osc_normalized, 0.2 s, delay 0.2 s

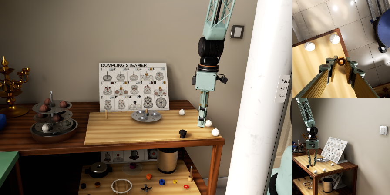R 696 -35 92, 0 0 -100, -88 47 0, 24. Camera -272 401 546, 93 -16 -32, -16 -99 3

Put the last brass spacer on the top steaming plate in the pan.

[0.047, 0.277, 0.071, 0.000, 0.000, 0.000, 0.84]
